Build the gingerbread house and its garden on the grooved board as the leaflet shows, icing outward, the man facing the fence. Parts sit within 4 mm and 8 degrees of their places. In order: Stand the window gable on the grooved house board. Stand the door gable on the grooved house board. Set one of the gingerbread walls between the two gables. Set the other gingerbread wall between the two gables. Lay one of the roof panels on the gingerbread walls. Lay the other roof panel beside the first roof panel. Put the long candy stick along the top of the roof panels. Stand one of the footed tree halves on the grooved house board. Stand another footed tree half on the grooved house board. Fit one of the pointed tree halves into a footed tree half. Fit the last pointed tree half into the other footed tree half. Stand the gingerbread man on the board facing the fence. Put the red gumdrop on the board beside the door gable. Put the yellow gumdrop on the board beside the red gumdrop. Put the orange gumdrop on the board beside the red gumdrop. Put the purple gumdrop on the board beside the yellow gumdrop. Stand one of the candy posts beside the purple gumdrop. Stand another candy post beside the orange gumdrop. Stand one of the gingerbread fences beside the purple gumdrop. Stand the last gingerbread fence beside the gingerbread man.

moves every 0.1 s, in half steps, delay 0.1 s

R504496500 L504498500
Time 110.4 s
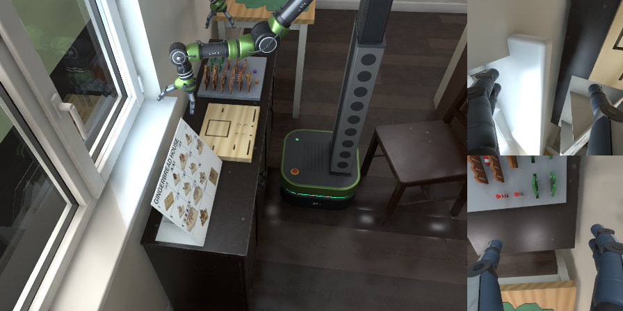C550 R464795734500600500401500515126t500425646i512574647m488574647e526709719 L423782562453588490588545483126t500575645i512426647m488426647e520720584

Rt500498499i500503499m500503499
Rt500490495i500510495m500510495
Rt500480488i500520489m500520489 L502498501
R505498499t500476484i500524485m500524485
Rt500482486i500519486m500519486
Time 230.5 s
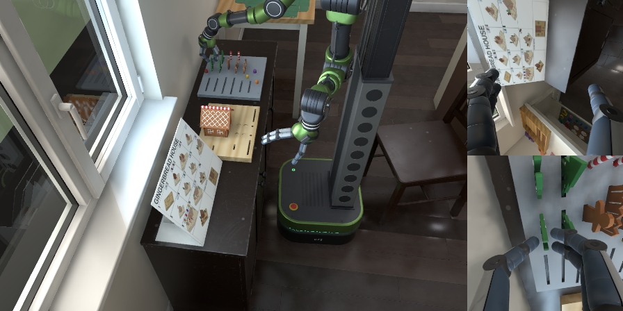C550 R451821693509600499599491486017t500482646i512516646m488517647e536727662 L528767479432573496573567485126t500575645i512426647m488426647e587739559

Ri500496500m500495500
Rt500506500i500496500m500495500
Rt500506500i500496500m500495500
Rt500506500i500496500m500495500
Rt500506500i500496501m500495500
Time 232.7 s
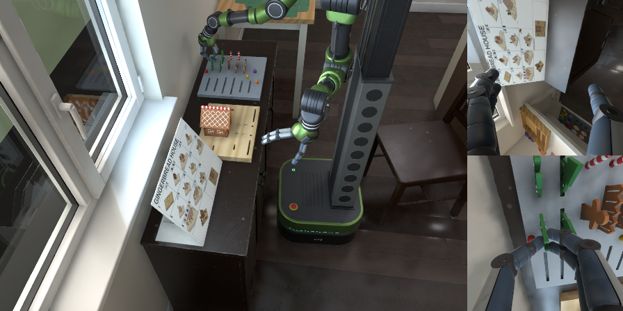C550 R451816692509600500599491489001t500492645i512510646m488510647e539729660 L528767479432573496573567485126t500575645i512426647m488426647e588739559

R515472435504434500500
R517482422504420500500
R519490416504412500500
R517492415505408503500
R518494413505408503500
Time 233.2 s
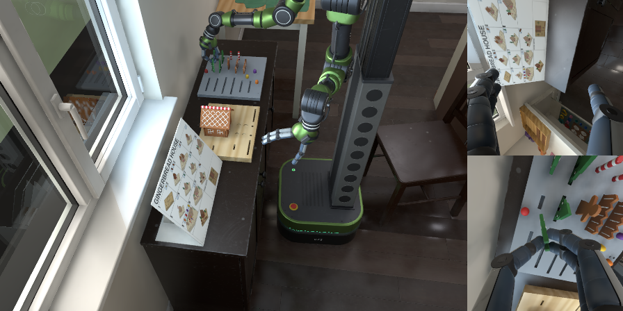C550 R454813679508599507593490535001t500492645i512510646m488510647e545734656 L528767479432573496573567485126t500575645i512426647m488426647e588739559

R520494414504408505500
R520494414502408504500
R520494414502408504500
R519494416501410505500
R519494416501410505500
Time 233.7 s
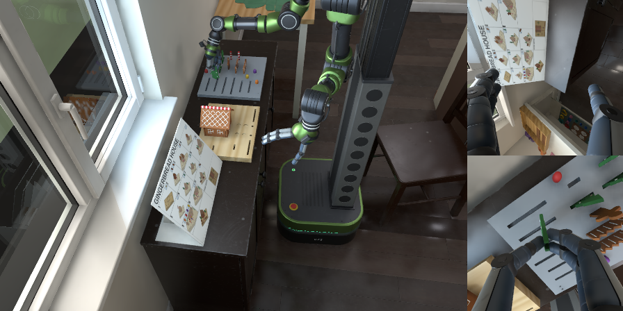C550 R458811660496599513547490588001t500492645i512510646m488510647e551737650 L528767479432573496573567485126t500575645i512426647m488426647e588739559

R520494417500410504500
R521494415500408504500
R520494417499408506500
R520494417499408506500
R519494416497408505500
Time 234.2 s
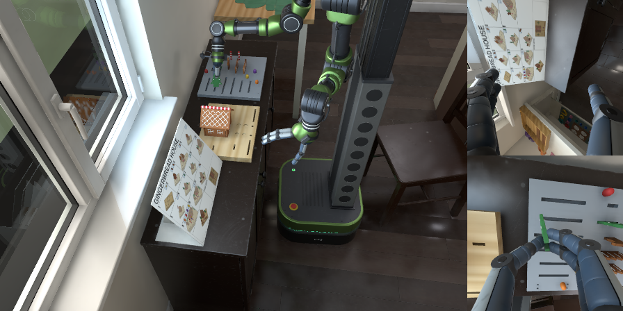C550 R462811643485599507485490598001t500492645i512510646m488510647e551737646 L528767479432573496573567485126t500575645i512426647m488426647e588739559

R519494416497410505500
R518494418495410504500
R519494419495410504500
R519494419495408504500
R519492416496410507500t500511495i500490496m500488495
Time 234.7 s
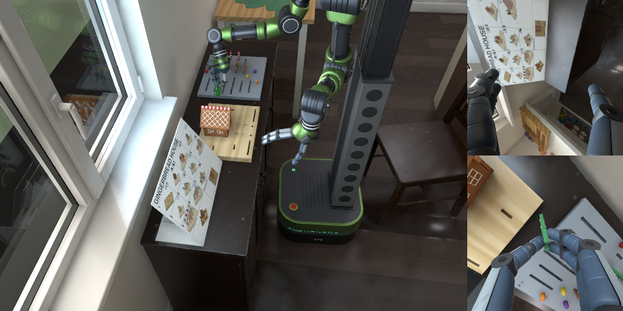C550 R465810626481598494429491569001t500492645i512510646m488510647e548736642 L528767479432573496573567485126t500575645i512426647m488426647e588739559

R519494416497412512500
R518498420497418517500
R515512437497434510500
R511524458497452498500
R506526478499470490500
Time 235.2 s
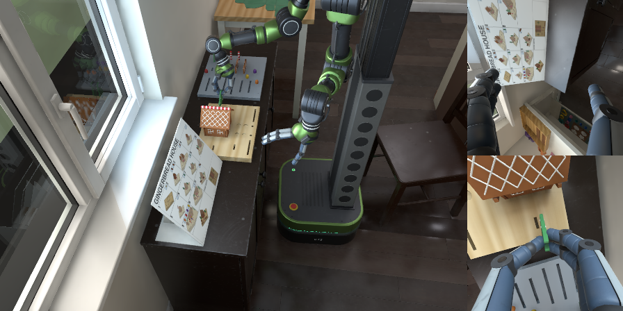C550 R468810612480596482405485526001t500492645i512510646m488510647e547735637 L528767479432573496573567485126t500575645i512426647m488426647e588739559

R502520489500484488500
R501510498501492491500
hold
hold
hold
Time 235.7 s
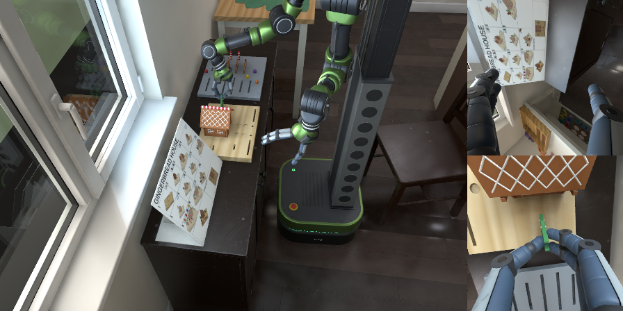C550 R469814610488597480402491516001t500492645i512510646m488510647e540732635 L528767479432573496573567485126t500575645i512426647m488426647e588739559

hold
hold
hold
hold
R502500501
hold
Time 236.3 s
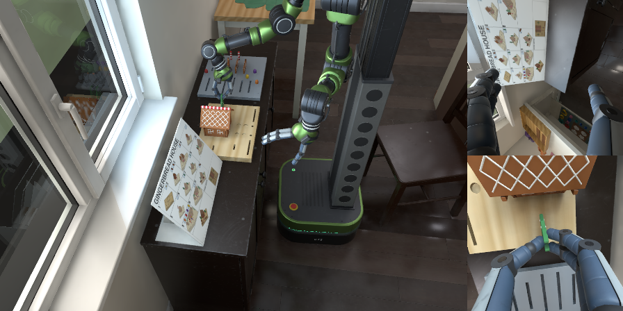C550 R469814610488597480402491516001t500492645i512510646m488510647e539732635 L528767479432573496573567485126t500575645i512426647m488426647e588739559

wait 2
R502500501502504501500
R501502503505506503500
R503504502
R503504502
R502506501
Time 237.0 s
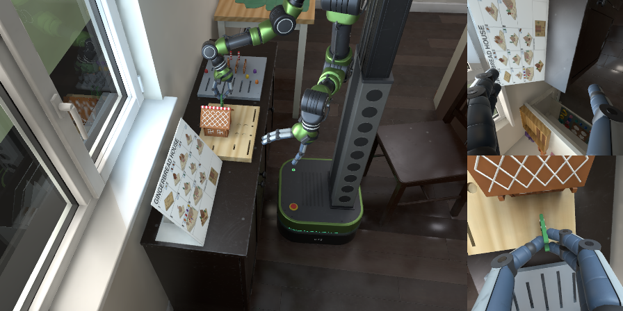C550 R469814610487598482402490518001t500492645i512510646m488510647e540732635 L528767479432573496573567485126t500575645i512426647m488426647e588739559

R502508501
R502508501
R502506504
R503504506
R503502506502500501500
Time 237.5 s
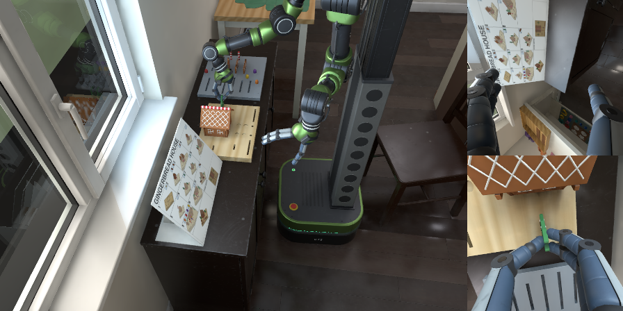C550 R469816610487598483402490518001t500492645i512510646m488510647e540732635 L528767479432573496573567485126t500575645i512426647m488426647e588739559

R503500499510500499500
R500500488520500498500
R499502478531500495500
R496506475535500495500
R498504480528500495500
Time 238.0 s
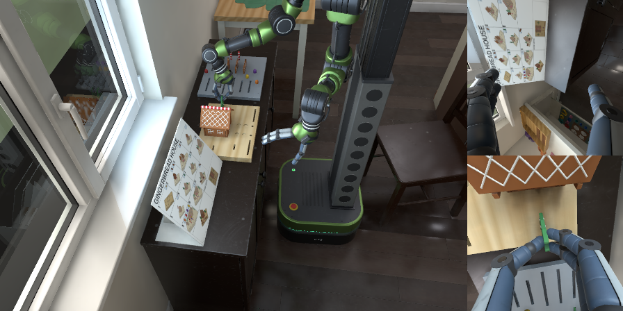C550 R469817610488599491402489518001t500492645i512510646m488510647e538731633 L528767479432573496573567485126t500575645i512426647m488426647e588739559

hold
hold
hold
hold
hold
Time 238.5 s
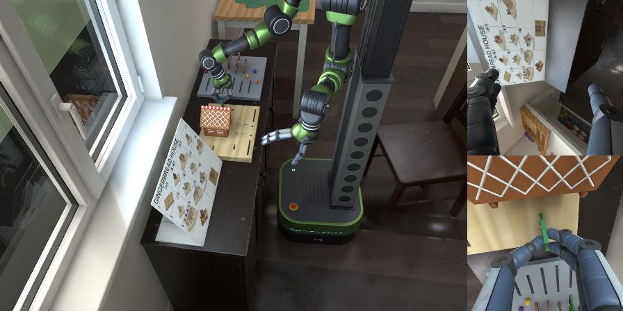C550 R468817607490599503402489516001t500492645i512510646m488510647e534728629 L528767479432573496573567485126t500575645i512426647m488426647e588739559

R501506498
R501510498
R502514497
R501512498t500508497i500492497m500490496
R503508499t500503499i500497499m500497499
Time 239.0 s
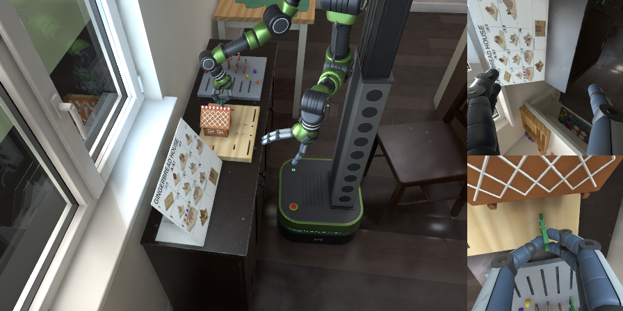C550 R468819607490599503402489516001t500492645i512510646m488510647e533727628 L528767479432573496573567485126t500575645i512426647m488426647e588739559

Rt500499500i500501500m500501500
Rt500498500i500502500m500502500
Rt500497500i500503500m500503500
Rt500496500i500504500m500504500
Rt500493500i500506500m500505500
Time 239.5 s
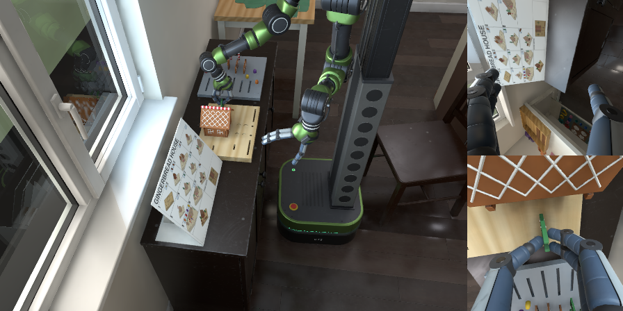C550 R468820607490599503402489516007t500489646i512512646m488513647e533726628 L528767479432573496573567485126t500575645i512426647m488426647e588739559

Ri500503500m500503500
hold
hold
hold
hold
R502478501500500504500
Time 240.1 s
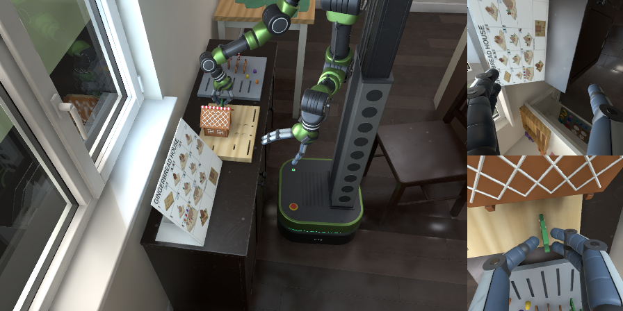C550 R468820607490599503402489516017t500482646i512516646m488516647e533726628 L528767479432573496573567485126t500575645i512426647m488426647e588739559

R501458503498504508500
R502440513496514514500
R502434529495528516500
R500438556496550514500
R495446580496570507500
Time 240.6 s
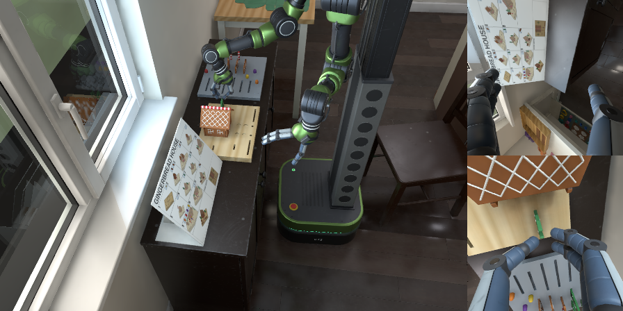C550 R467809610482598503406482529017t500482646i512516646m488516647e544733632 L528767479432573496573567485126t500575645i512426647m488426647e587739559

R491454599496582500500
R489458607494588494500
R487458610494590490500
R488456613494590487500
R489456611495588488500
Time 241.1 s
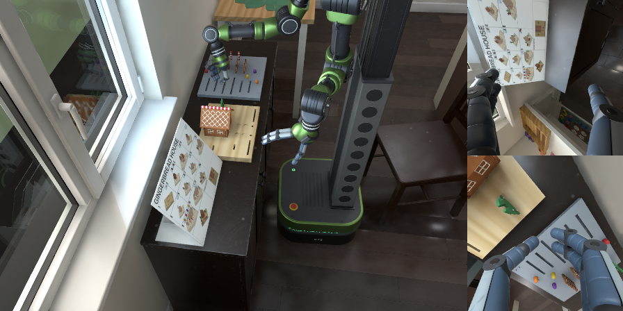C550 R465801629488599509435486574017t500482646i512516646m488516647e546735640 L528767479432573496573567485126t500575645i512426647m488426647e588739559

R490456605497582489500
R492464590499570495500
R494472570499556497500
R497482542500536500500
R500490521
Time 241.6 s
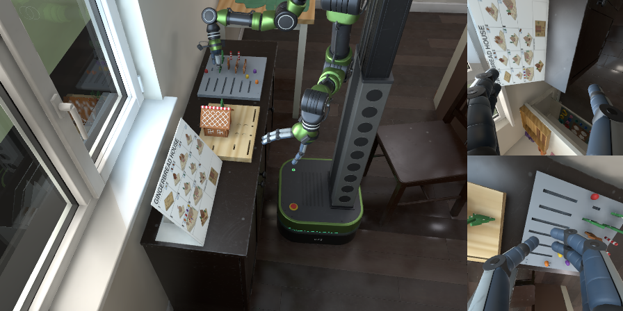C550 R463794648499600510480490597017t500482646i512516646m488516647e545735647 L528767479432573496573567485126t500575645i512426647m488426647e588739559

hold
hold
hold
R503504499 L503504499
R503518499e497516501 L503518499e500518500
R503536499e497534501 L502536501e500536500
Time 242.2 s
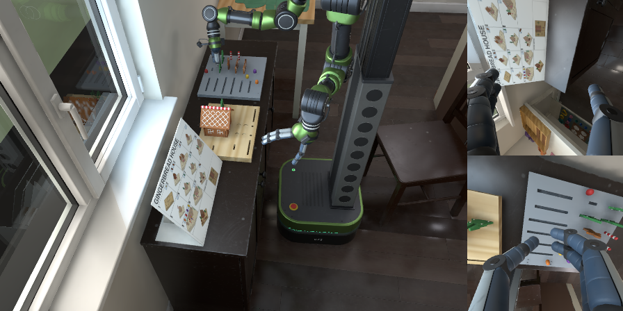C550 R462794650499599510485490598017t500482646i512516646m488516647e546735648 L528767479432573496573567485126t500575645i512426647m488426647e588739559

R503548499e497550501 L502550501e501550498
R500550500e497554501 L502550501e501556498
R500540500500500500500e497544501 L503540499e499548497
L503524499
R503508499
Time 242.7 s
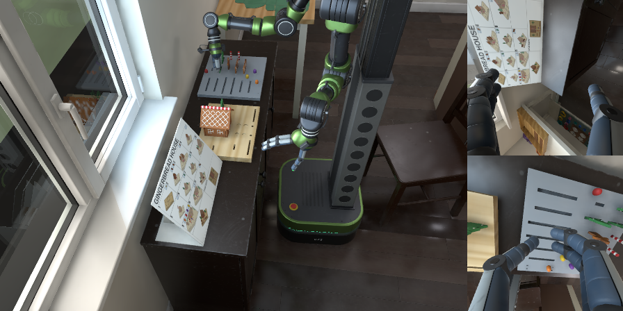C550 R462803650499599510484490598017t500482646i512516646m488516647e546745648 L528776479432573496573567485126t500575645i512426647m488426647e588749559

hold
hold
hold
hold
R501500503500502500500
R498500515500512500500
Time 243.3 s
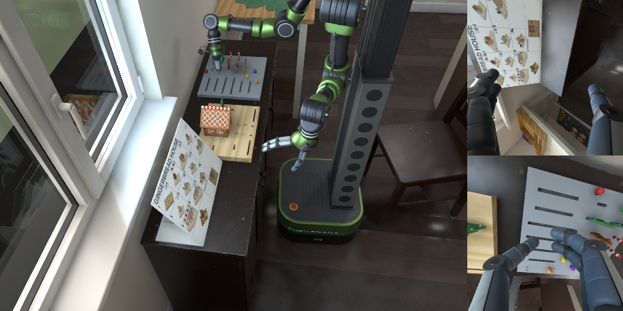C550 R463804650499599510484490598017t500482646i512516646m488516647e546745648 L528777479432573496573567485126t500575645i512426647m488426647e588749559

R497502533500528500500
R495502557500546500500
R494504578500564500500
R493506593500576500500
R489506602499584502500
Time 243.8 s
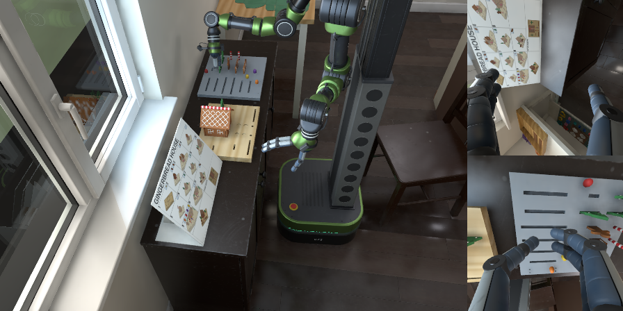C550 R461804659503599510512490599017t500482646i512516646m488516647e546745652 L528777479432573496573567485126t500575645i512426647m488426647e588749559

R489506607501588503500
R488506609502590501500
R490506610502590501500
R488506609502590501500
R490506610502590501500
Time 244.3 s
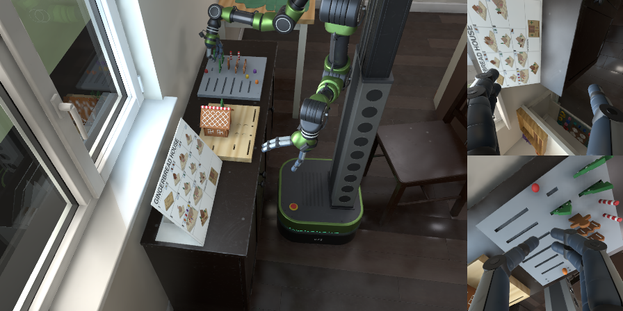C550 R458806681508599506568490573017t500482646i512516646m488516647e546743659 L528777479432573496573567485126t500575645i512426647m488426647e588749559

R490506610502590501500
R490506610502590501500
R489506607503590502500
R490506601503584502500
R490508589503574502500
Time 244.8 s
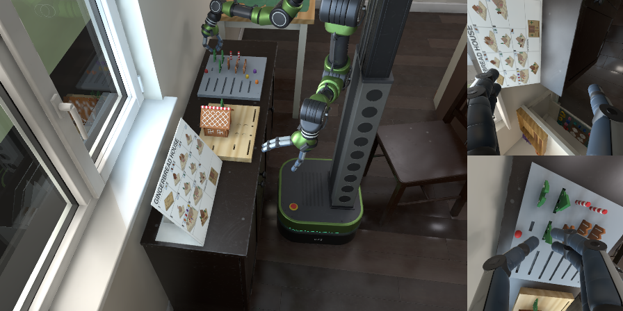C550 R456808701511599501597490524017t500482646i512516646m488516647e543741665 L528777479432573496573567485126t500575645i512426647m488426647e588749559

R492514565503554502500
R498520540502536501500
R501518519
hold
R502502501
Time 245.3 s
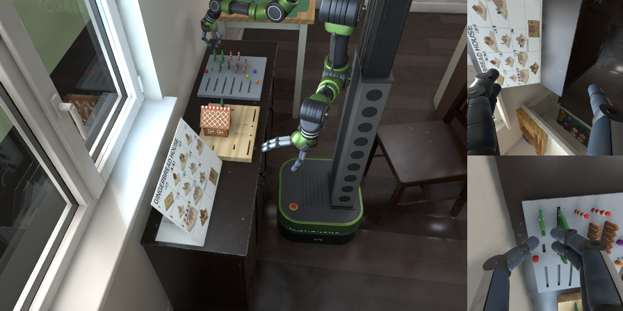C550 R454811715510599498598490486017t500482646i512516646m488516647e539737670 L528777479432573496573567485126t500575645i512426647m488426647e588749559

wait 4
R502498497
hold
hold
hold
R502512497502500501500
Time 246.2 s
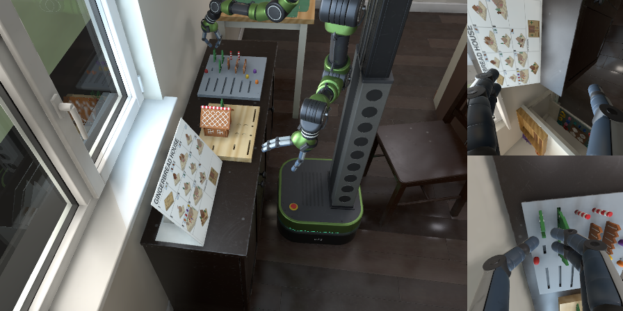C550 R454811714510600498598490486017t500482646i512516646m488516647e539737670 L528777479432573496573567485126t500575645i512426647m488426647e588749559

R502526497
R502540497
R502544497502500501500
R501538498
R503526499
